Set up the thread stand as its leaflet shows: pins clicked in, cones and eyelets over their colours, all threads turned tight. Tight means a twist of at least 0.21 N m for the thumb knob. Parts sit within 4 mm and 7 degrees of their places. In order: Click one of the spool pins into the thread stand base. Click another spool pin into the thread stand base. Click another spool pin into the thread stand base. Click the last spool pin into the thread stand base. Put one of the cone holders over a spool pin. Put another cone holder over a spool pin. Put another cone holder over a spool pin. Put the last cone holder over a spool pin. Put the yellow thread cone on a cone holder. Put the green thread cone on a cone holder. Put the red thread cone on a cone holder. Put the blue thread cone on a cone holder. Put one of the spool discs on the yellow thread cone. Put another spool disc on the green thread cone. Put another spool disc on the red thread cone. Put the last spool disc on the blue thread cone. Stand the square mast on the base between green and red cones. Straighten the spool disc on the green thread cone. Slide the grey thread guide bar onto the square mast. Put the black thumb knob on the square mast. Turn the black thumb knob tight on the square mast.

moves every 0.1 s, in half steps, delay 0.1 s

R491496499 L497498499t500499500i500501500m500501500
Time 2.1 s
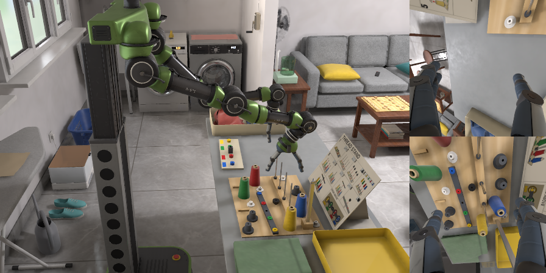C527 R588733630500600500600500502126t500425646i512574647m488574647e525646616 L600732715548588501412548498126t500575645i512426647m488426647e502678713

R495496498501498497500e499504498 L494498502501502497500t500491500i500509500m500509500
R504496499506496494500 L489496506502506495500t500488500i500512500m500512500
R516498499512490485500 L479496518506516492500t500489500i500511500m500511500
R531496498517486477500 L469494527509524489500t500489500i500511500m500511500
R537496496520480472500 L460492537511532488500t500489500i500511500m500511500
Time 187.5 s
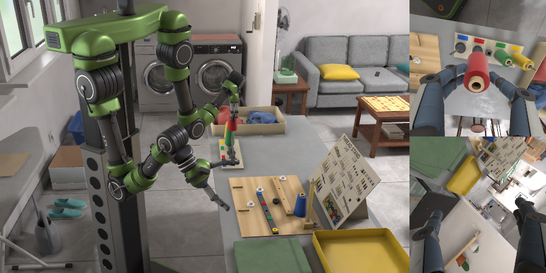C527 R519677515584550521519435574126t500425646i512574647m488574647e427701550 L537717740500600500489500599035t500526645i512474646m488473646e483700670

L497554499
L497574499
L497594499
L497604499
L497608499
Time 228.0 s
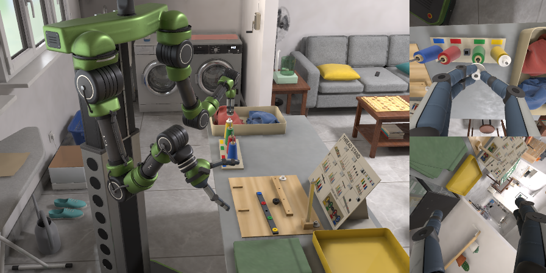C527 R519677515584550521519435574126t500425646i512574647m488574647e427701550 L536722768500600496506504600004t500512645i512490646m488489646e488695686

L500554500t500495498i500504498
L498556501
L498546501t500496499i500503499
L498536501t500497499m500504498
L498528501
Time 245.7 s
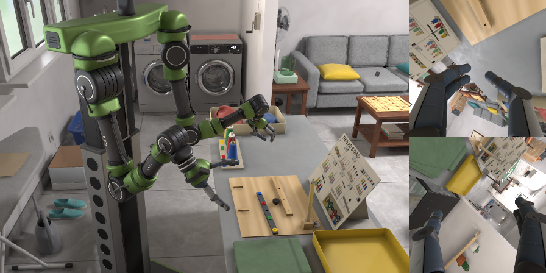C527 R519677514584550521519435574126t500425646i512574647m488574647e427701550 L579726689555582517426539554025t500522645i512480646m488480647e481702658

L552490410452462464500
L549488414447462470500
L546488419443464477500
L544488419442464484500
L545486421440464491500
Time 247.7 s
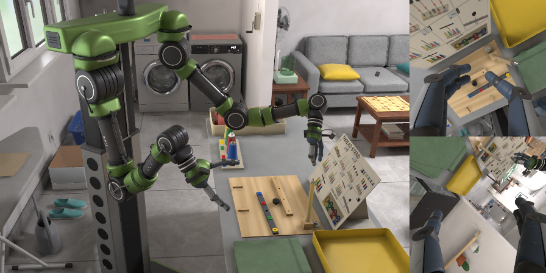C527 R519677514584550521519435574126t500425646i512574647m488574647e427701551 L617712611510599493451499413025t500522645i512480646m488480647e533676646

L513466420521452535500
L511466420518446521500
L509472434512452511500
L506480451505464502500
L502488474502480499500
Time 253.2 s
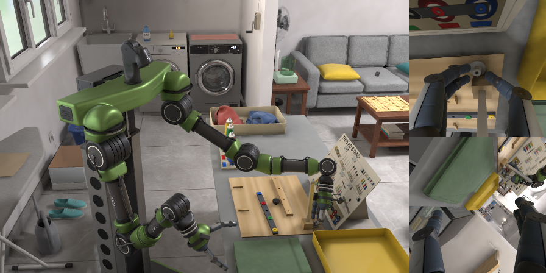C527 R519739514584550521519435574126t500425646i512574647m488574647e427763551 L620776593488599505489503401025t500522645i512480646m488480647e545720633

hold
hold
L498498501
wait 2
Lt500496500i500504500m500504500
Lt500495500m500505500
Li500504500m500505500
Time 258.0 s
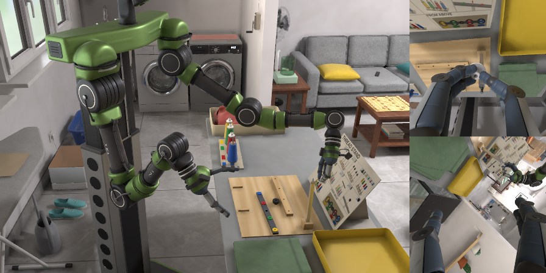C527 R519682514584550521519435574126t500425646i512574647m488574647e428707550 L620720593488599505489503401003t500510643i512490645m488490645e545664633

R498448501e502448499 L496446501e504442499
R498448501e502448499 L496446501e504442499
R498448501e502448499 L496446501e504442499
R496448501e502448499 L496446501e504442499
R496450501e500448500 L496450501e504442499
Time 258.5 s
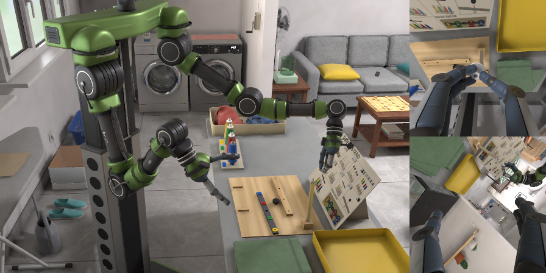C527 R519670514584550521519435574126t500425646i512574647m488574647e428695550 L620709593488599505489503401003t500510643i512490645m488490645e545653633

R498456501e495450504 L496456501e504440499
R497466499e495458504 L496466501e504448499
R497478499e497472503 L496476501e504462499
hold
hold
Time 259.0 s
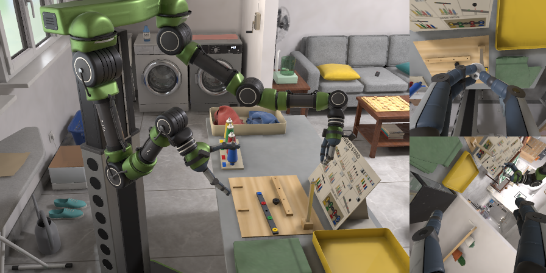C527 R519662514584550521519435574126t500425646i512574647m488574647e427686551 L620701593488599505489503401003t500510643i512490645m488490645e545643633

hold
L488498515500496500500
L475500532500490500500
L454506564500482500500
L438508591501476497500
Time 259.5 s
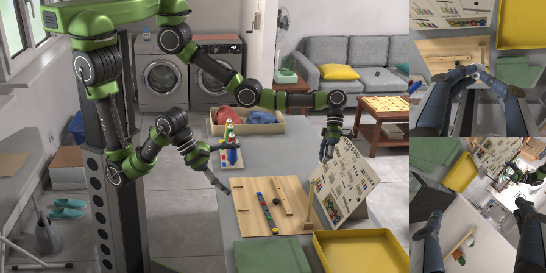C527 R519662514584550521519435574126t500425646i512574647m488574647e427685551 L619700595488599504491503400003t500510643i512490645m488490645e543646635

L426512610501472497500
L421512616501468497500
L420514617502468499500
R498498501 L421514614502466499500
L421514614502466499500
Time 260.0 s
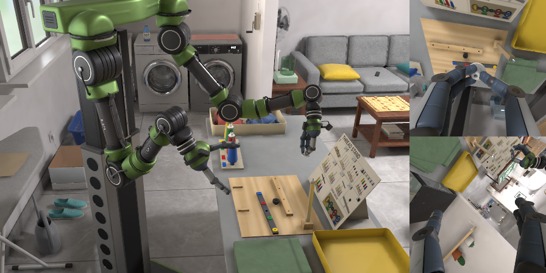C527 R519662514584549521519435574126t500425646i512574647m488574647e427685551 L604703617490599502513504401003t500510643i512490645m488490645e525668647

L421514616502466499500
L420514617502466499500t500487494m500515493
L420514617502466499500
L420514617502466499500
L421514616502466499500
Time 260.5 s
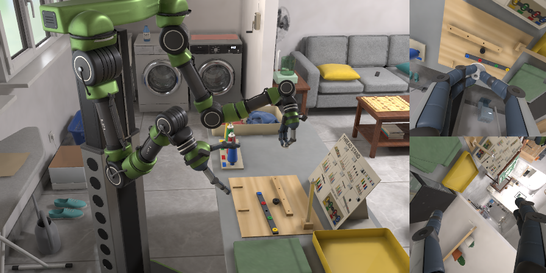C527 R519661514584550521519435574126t500425646i512574647m488574647e427685551 L588707642490600500538504407003t500510643i512490645m488491645e505680657

L421514616502466499500
L421514616502466499500
L421514616504466499500
L421514616504466499500
L421514616504466499500
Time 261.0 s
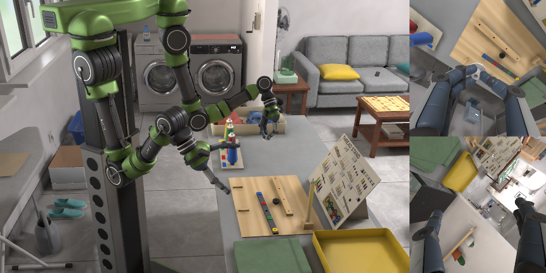C527 R519661514584549521519435574126t500425646i512574647m488574647e427685550 L571710668492600498560504420003t500510643i512490645m488491645e487685662

L421514616502466499500
L421516616502468499500
L420516617502468499500
L421514616502468499500
L421516616502468499500
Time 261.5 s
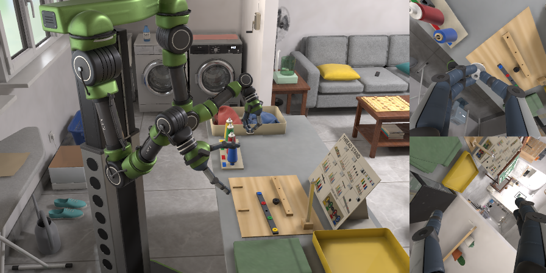C527 R519661514584549521519435574126t500425646i512574647m488574647e427685550 L554714693493600497578504438003t500510643i512490645m488491645e476686662

L425520613504468499500
L428528605504470499500
L445534580502478499500
L464536550502486499500
L483526525
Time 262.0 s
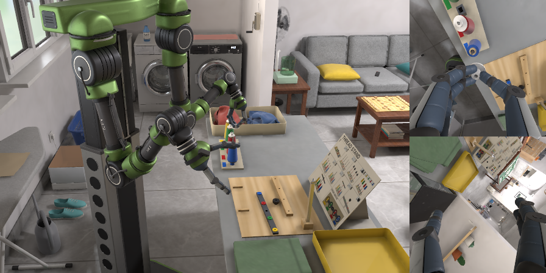C527 R519661515584549521519435574126t500425646i512574647m488574647e427685550 L539719716495600497590503457003t500510643i512490645m488491645e473687662

L492512509i500513494
hold
hold
hold
hold
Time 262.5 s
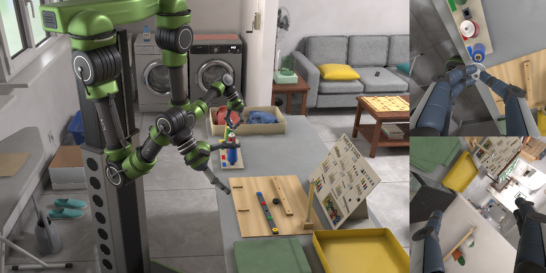C527 R519661514584550521519435574126t500425646i512574647m488574647e428685550 L537722720495600497592503460003t500510643i512491645m488491645e472687662

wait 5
L499498498
hold
hold
hold
L498514501501500502500
L498532501501500504500
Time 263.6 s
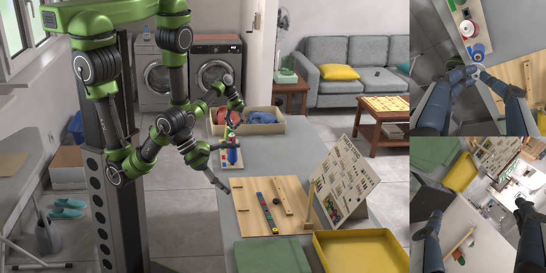C527 R519661515584550521519435574126t500425646i512574647m488574647e427685550 L537722719495600497591503460003t500510643i512491645m488491645e472687662

L500552500502500506500
L500560500504500505500
L500554500
L497542499
L498530501
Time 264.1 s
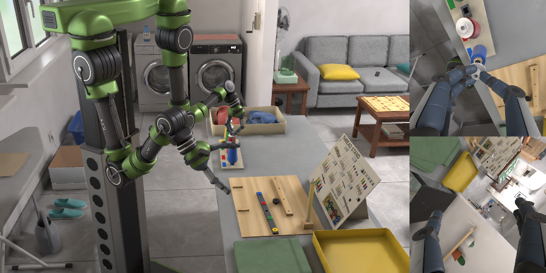C527 R519661515584550521519435574126t500425646i512574647m488574647e427685550 L538732719492600499591507460003t500510643i512491645m488491645e472687661

L498526501
L498526501
L498528501
L496526499
L496522499t500488495i500514493m500515492
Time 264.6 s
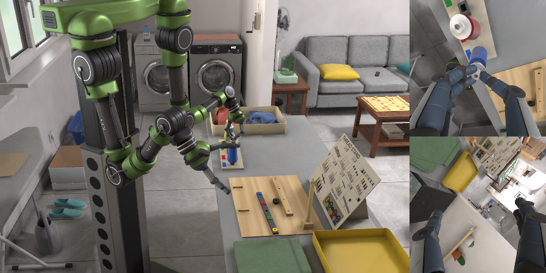C527 R519661514584550521519435574126t500425646i512574647m488574647e427685550 L538739720492600499591507460003t500510643i512491645m488491645e472687660

L497514499
L498506501
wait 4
L498502501
hold
hold
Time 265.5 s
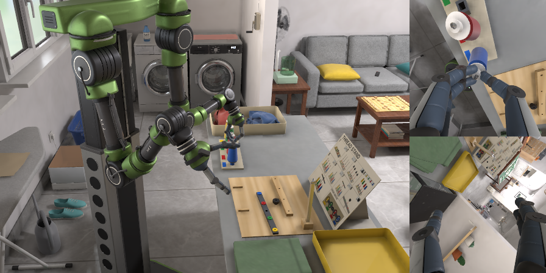C527 R519661514584550521519435574126t500425646i512574647m488574647e427685550 L538742720492600499591507460002t500511644i512491644m488491645e471687660

Lt500489496i500509496m500510496
Lt500496499i500503499m500504499
Lt500501500i500499500m500499500
Lt500502500i500498500m500498500
Lt500503500i500497500m500498500
Lt500505500i500496499m500497499
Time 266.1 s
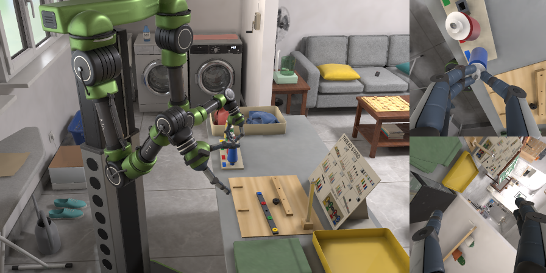C527 R519661514584550521519435574126t500425646i512574647m488574647e427685550 L538742720492600499591507460007t500513644i512489645m488489645e471687660

Lt500508501i500493501m500493500
Lt500507501i500493501m500493501
Lt500505501
Lt500502501i500497501m500497501
Li500497502
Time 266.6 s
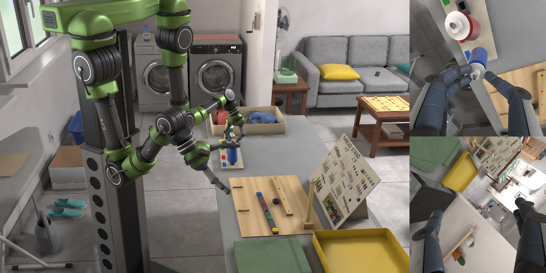C527 R519661514584550521519435574126t500425646i512574647m488574647e427685550 L538742720492600499591507460022t500521645i512481645m488482646e471687660

hold
hold
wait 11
Li500500499
hold
hold
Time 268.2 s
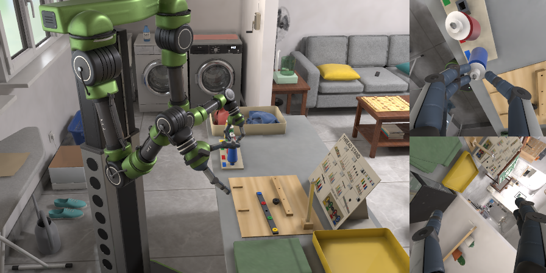C527 R519661514584550521519435574126t500425646i512574647m488574647e427685550 L538742720492600500591507460024t500522646i512480647m488481646e471687660

L498482501t500503500i500497500m500496500
L499464498
L507434483500502500500t500502500
L517418463500506500500
L534420433499510498500
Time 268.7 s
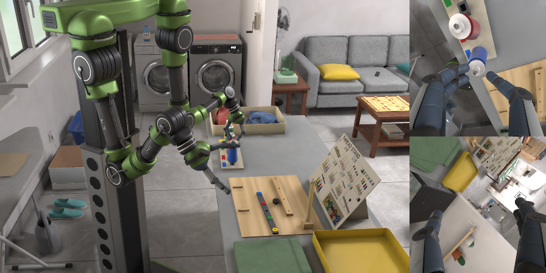C527 R519661515584550521519435574126t500425646i512574647m488574647e427685550 L538737719492600499591507460030t500524646i512477646m488477646e471687660

L547438408499514498500
L558458391497516499500
L560470384497516499500
L562476384497516497500
L563480381499518496500
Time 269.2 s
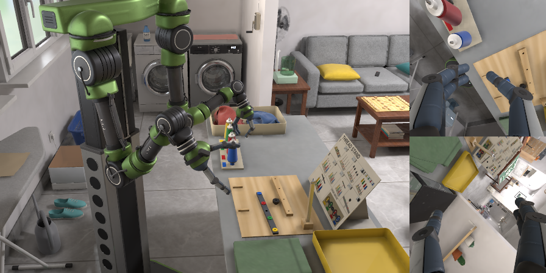C527 R519661514584550521519435574126t500425646i512574647m488574647e428685550 L548724700492600500587507451030t500524646i512477646m488477646e470687658

L563482381499518496500
L563482381499518496500
L563482383499516496500
L563484383497516497500
L563484383497516497500
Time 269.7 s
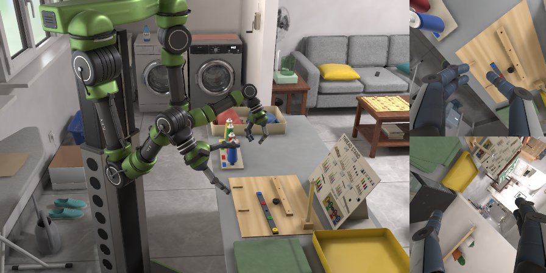C527 R519661514584550521519435574126t500425646i512574647m488574647e427685550 L562720674494600501580505440030t500524646i512477646m488477646e472687658

L563482383497518497500
L563482381499518496500
L561482382499518496500
L561482382499516496500
L562480384497516497500
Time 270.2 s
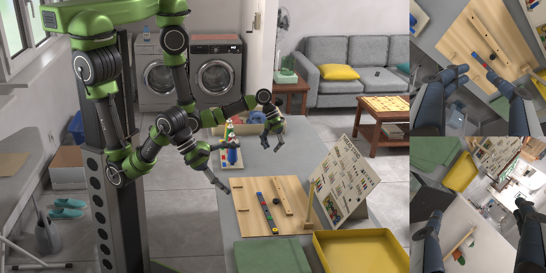C527 R519661514584550521519435574126t500425646i512574647m488574647e427685550 L576717648496600501571504430030t500524646i512477646m488477646e483686657

L563480383497518497500
L563482383499518496500
L563482381499518496500
L561482382499516498500
L561480382497516497500
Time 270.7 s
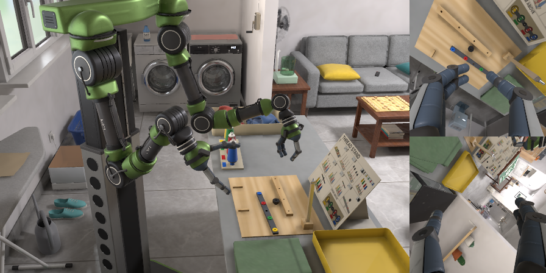C527 R519661514584550521519435574126t500425646i512574647m488574647e427685550 L591714623498600501562502421030t500524646i512477646m488477646e499682651

L562482384497516497500
L560488386499518496500
L556496392499516496500
L542510418499512498500
L527520449497508499500
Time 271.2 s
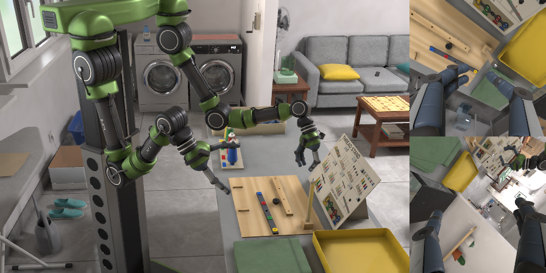C527 R519661514584550521519435574126t500425646i512574647m488574647e427685551 L604711597499600501551501414030t500524646i512477646m488477646e516673640

L511518477
hold
L497500499499500498500
hold
hold
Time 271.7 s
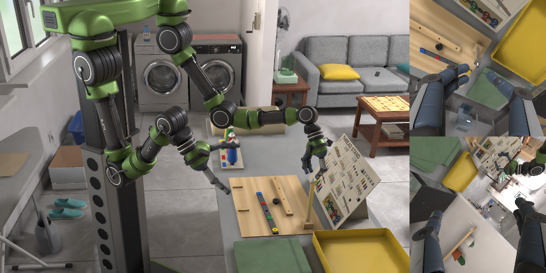C527 R519661514584550521519435574126t500425646i512574647m488574647e427685551 L608714590500600500548500412030t500524646i512477646m488477646e519669637

L498510501
L501526502
L499556503
L499578503
L496598501
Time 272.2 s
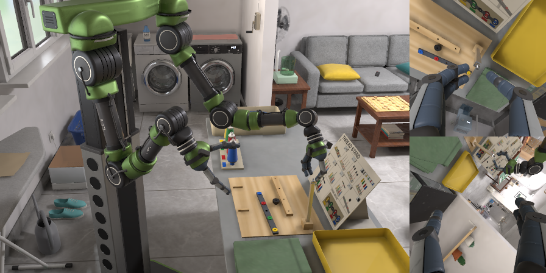C527 R519661514584550521519435574126t500425646i512574647m488574647e427685551 L608718590500600500548500412030t500524646i512477646m488477646e519670637

L498602501
L498594501
L498576501
L498554501
L498536501
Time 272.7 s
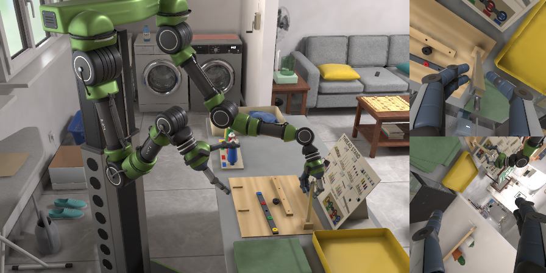C527 R519661514584550521519435574126t500425646i512574647m488574647e427685551 L608739590500600500548500412030t500524646i512477646m488477646e520669637

L496518501
hold
L496500501
hold
hold
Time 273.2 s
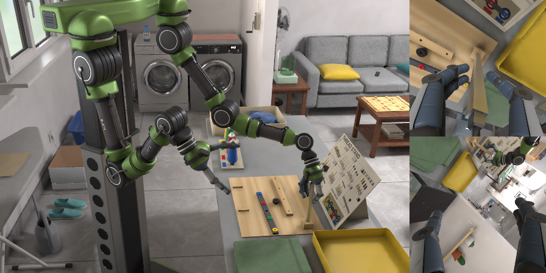C527 R519661514584549521519435574126t500425646i512574647m488574647e427685551 L608744590500600500548500412030t500524646i512477646m488477646e521668636

Lt500495500i500504500m500504500
hold
Lt500495500i500504500m500504500
Lt500494500i500504500m500504500
Lt500495500i500504500m500504500
Lt500494499i500504500m500504500
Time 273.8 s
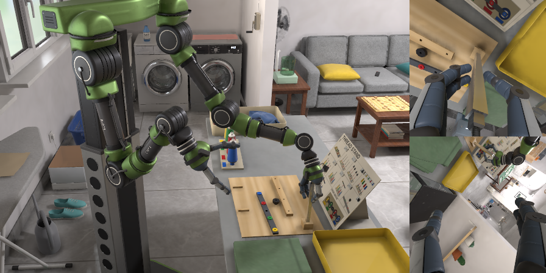C527 R519661514584550521519435574126t500425646i512574647m488574647e427685551 L608744590500600500548500412019t500518646i512481646m488481646e521668636

Lt500495500i500504500m500504500
Li500504500m500504500
Lt500501500i500504500m500504500
Lt500501500i500499500m500504500
Lt500496499i500501500m500501500
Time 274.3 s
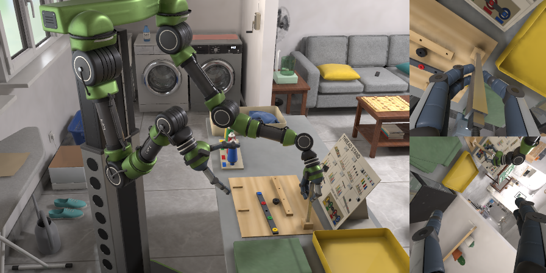C527 R519661514584549521519435574126t500425646i512574647m488574647e427685551 L608744590500600500548500412009t500513646i512486647m488487646e521668636

Lt500492498i500504499m500502499
Lt500490496i500507498m500504498
Lt500493497m500502499
Lt500494497i500508497m500502499
Lt500494498
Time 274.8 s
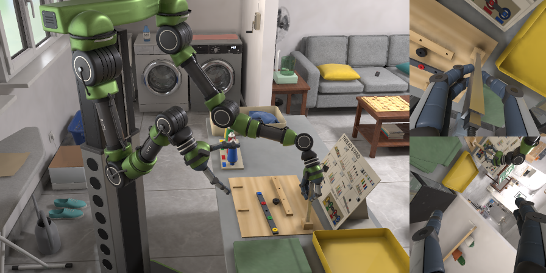C527 R519661514584549521519435574126t500425646i512574647m488574647e427685551 L608744590500600500548500412004t500510645i512486647m488492645e521668636

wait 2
L498482501
L498462501
L500430500t500495498
L498406505t500498499i500506498m500498501
L491400524500494500500t500497499
L482410553500488500500t500496498i500507497m500499500
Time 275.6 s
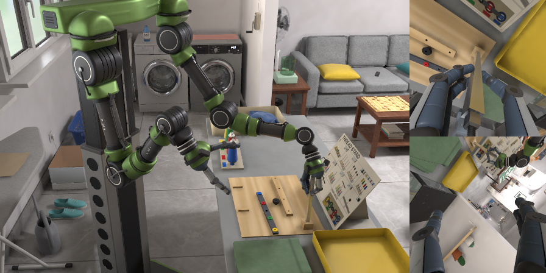C527 R519661514584550521519435574126t500425646i512574647m488574647e427685551 L608734590500600500548500412004t500510645i512485647m488492645e519670637

L470442586500480500500t500494498m500501500
L464468612500474500500i500508497m500502499
L459488626503470501500t500493497i500509497m500502499
L458496631503470501500m500502499
L459500633503470501500i500510496
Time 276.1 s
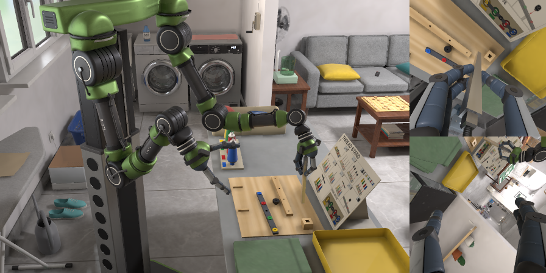C527 R519661514584549521519435574126t500425646i512574647m488574647e427685551 L603722608500600500561500420003t500509645i512485647m488492645e509677645

L458500631502468499500
L458500631502468499500
L456500631502468499500
L456500631502468499500
L458498631502466499500
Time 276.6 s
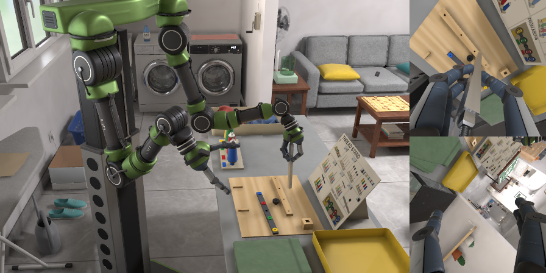C527 R519661514584549521519435574126t500425646i512574647m488574647e427685550 L594723637500600501578500437003t500509645i512485647m488493644e496683654

L458498631503466501500
L458498631503466501500
L458500631503468501500
L458500631502466499500
L458500631502466499500
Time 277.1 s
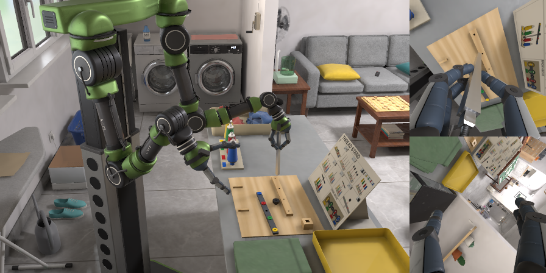C527 R519661514584550521519435574126t500425646i512574647m488574647e427685550 L586723666500600501591501458003t500509645i512485647m488493644e486685659

L456498631502466499500
L456498631503468501500
L456500631503468501500
L458500631503466501500
L458500631502466499500
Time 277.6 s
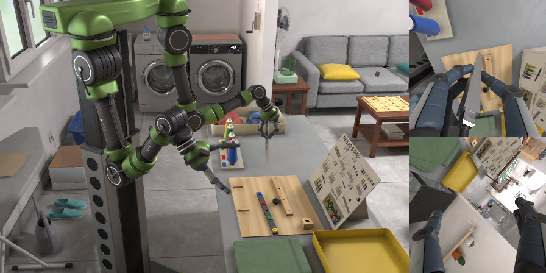C527 R519661515584549521519435574126t500425646i512574647m488574647e427685550 L577723694500600502598501482003t500509645i512485647m488493644e483686663

L458498631502466499500
L458498631502468499500
L458498631503468501500
L458498631503468501500
L458498631503468501500
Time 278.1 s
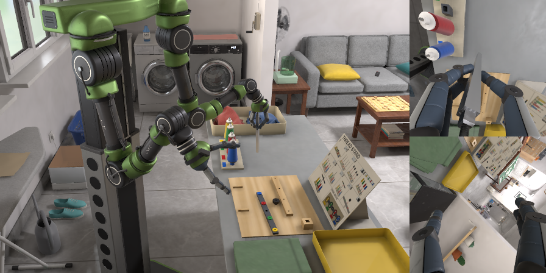C527 R519661515584550521519435574126t500425646i512574647m488574647e427685550 L569723723499600502600501507003t500509645i512485647m488493644e484685669

L456498629504468499500
L453500628504470499500
L445502623502472499500
L424506606502476499500
L405510586502480499500
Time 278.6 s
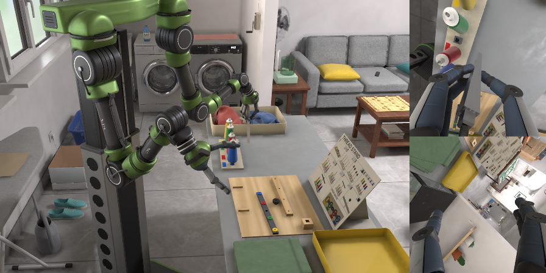C527 R519661515584550521519435574126t500425646i512574647m488574647e427685550 L559724751499600503595500530003t500509645i512485647m488493644e488682680

L387518554503486501500
L382522526
L405524505t500495498i500511495
L436520499
L467514497
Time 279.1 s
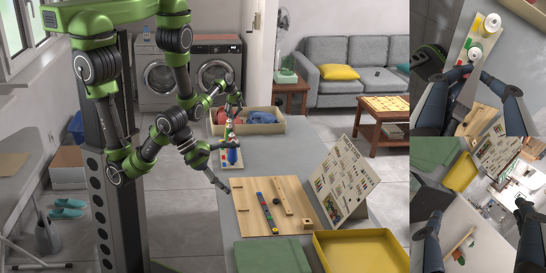C527 R519661515584550521519435574126t500425646i512574647m488574647e427685550 L538728763498600503592500540002t500509645i512485647m488493644e481683679

hold
hold
hold
hold
hold
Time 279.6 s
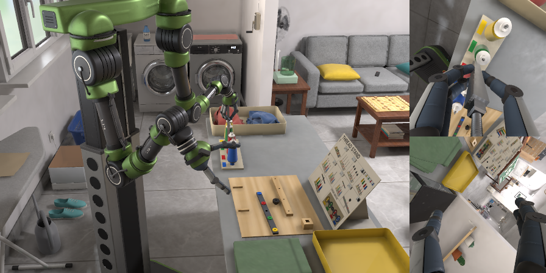C527 R519661515584550521519435574126t500425646i512574647m488574647e428685550 L534730763498600503592501539003t500509645i512486646m488493644e479684678

hold
hold
L496496499
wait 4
L497496499
hold
hold
L501498491502498499500
L504498482506496500500
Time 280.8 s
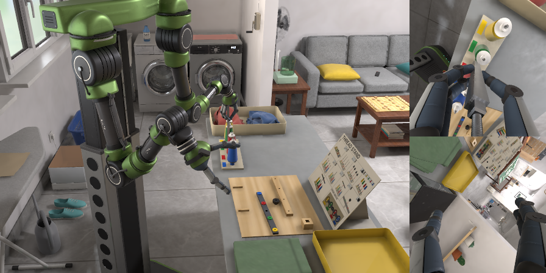C527 R519661515584550521519435574126t500425646i512574647m488574647e428685550 L534730763498600503592501540003t500509645i512486646m488493644e479684678

L507498472509494501500
L510498467511494502500
L511500464512492504500
L511500464512492504500
L510500467510492503500
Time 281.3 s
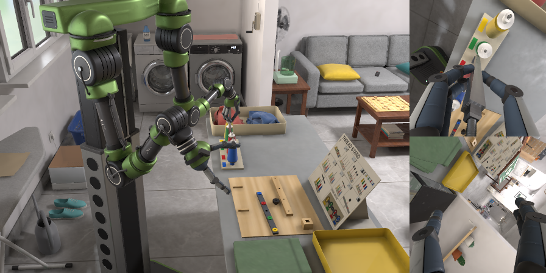C527 R519661515584550521519435574126t500425646i512574647m488574647e428685550 L536730757496599510590500544003t500509645i512486646m488493644e478685672

L507498472509494501500
L504498482
hold
hold
hold
